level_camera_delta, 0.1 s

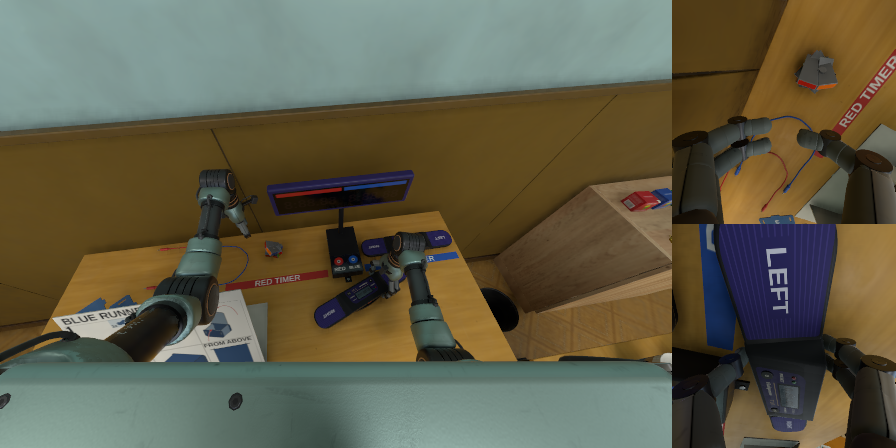R 156 787 288, -22 97 -13, 51 0 -86, 73, tips 0 -45 145, 12 45 147, -12 45 147. L -328 674 444, -2 100 -1, 55 0 -84, 24, tips 0 21 130, 12 -20 130, -12 -20 130. Base. Head 0 55. Camera 810, 0 82 57, 100 0 0

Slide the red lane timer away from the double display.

R501500497500500500485t500517498i500486499m500487499 L500500500500500500501t500500500i500500500m500500500 B500500500
